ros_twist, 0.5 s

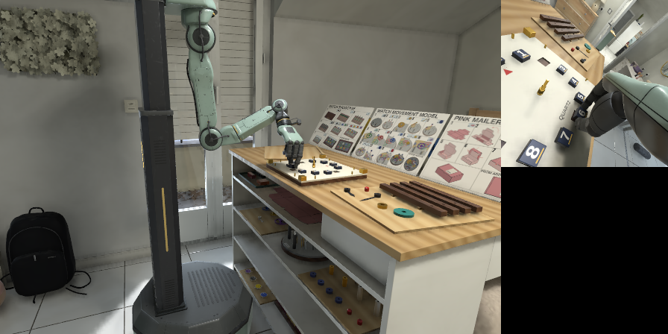R 427 -190 55, -6 -6 -100, -1 -100 6, 9, tips 20 37 148, 21 77 149, 8 54 76, -14 51 68. Base. Camera -206 -1314 371, 35 90 -25, 93 -36 0

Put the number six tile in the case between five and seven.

twist: {linear: {x: 0.003, y: 0.003, z: -0.015}, angular: {x: 0.02, y: -0.01, z: 0.01}}
gripper: {position: 0.000}
thumb: {thumb_x: -0.001, thumb_y: -0.009, thumb_z: 0.002}
index: {index_x: -0.002, index_y: 0.011, index_z: 0.003}
middle: {middle_x: 0.000, middle_y: 0.000, middle_z: 0.000}
ring: {ring_x: 0.000, ring_y: 0.002, ring_z: 0.000}
cmd_vel: {linear: {x: 0.000, y: 0.000}, angular: {z: 0.000}}
